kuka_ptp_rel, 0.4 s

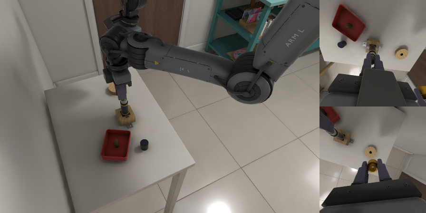R joints 61 40 -103 107 -49 -42 -89, 400 -147 188, 28 7 -96, 77 -61 18, 29. L joints 5 -3 -32 85 0 -90 50, 401 24 145, 0 0 -100, 32 -95 0, 13. Torso joints 673. Base. Camera 365 566 726, -12 -63 -77, -99 12 6

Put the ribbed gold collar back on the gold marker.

R: GRIP(0.1)
L: PTP_REL {A1 0.15, A2 -0.11, A3 -0.02, A4 -1.67, A5 0.06, A6 1.49, A7 -0.03}
L: GRIP(10.0)
